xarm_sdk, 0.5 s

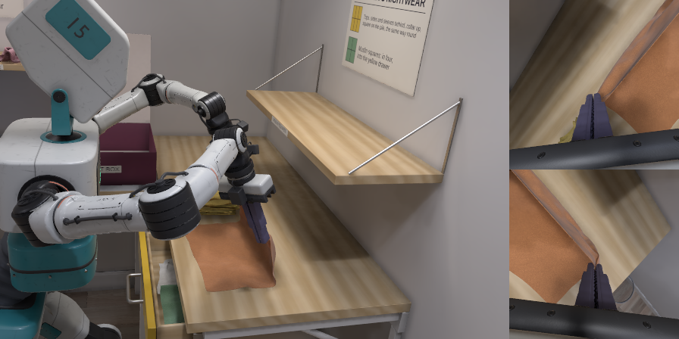R 522 -176 926, 38 0 -93, 62 -74 26, 2. L 542 106 937, 42 0 -91, -64 -71 -29, 2. Base. Camera 184 -1171 1504, 27 89 -36, 96 -26 9
right.set_servo_cartesian([522.1, -176.0, 926.3, 164.5, -16.2, 44.7])
right.set_gripper_position(15)
left.set_servo_cartesian([541.6, 105.6, 937.4, -162.2, -17.2, -47.1])
left.set_gripper_position(12)
base.move(0.0, 0.0, 0.0)

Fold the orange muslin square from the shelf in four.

right.set_servo_cartesian([521.1, -176.0, 926.2, 164.5, -16.0, 44.6])
right.set_gripper_position(36)
left.set_servo_cartesian([540.3, 106.3, 937.7, -162.6, -16.8, -47.0])
left.set_gripper_position(21)
base.move(0.2, 0.0, 0.0)
